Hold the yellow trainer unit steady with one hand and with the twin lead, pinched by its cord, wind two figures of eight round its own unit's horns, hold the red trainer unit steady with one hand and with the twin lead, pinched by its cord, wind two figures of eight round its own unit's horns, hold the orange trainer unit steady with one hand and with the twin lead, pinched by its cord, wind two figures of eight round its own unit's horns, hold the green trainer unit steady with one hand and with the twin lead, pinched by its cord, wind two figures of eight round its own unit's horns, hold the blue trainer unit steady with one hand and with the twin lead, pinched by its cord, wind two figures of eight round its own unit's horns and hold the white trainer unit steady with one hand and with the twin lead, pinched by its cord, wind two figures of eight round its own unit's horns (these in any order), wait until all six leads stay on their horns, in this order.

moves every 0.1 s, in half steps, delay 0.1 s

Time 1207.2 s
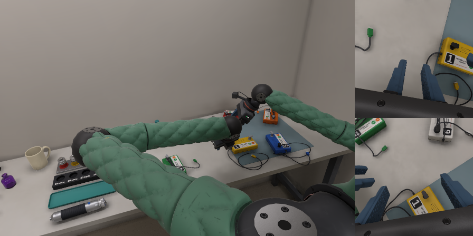C533 R549676494444582514512492599097e684672430 L536687469492586551594489533026e431609383

R582502561504526476500 L600506500503508510500e581512575
R590504561498524476500 L603514498499506508500e585514573
R594502560494522477500 L599518498497502506500
R595502558494520477500 L597522496495500506500
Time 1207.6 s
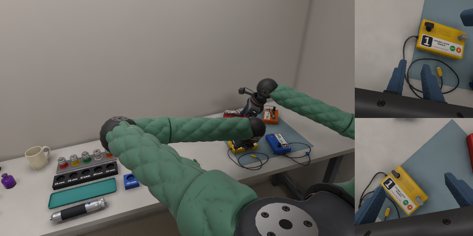C533 R566677507462590523527487595100e691665432 L557690469489584552596495528026e446610397

R595502558492520477503e517466514 L595520496495500506500
R591500556494520479500e513466515 L591518497496500504500
R587500551494518481500e509472513 L585518497496500504500
R555500532497512488500e501484510 L557512496
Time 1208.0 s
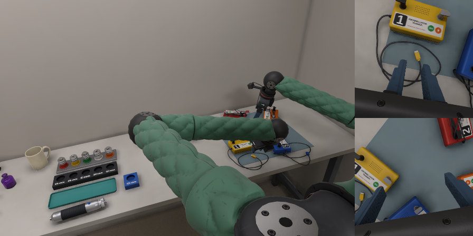C533 R586678519479595522539487591103e696658434 L577695469486586549596499528026e464615409

R519496510
R498496498500500498500
hold
L498496498
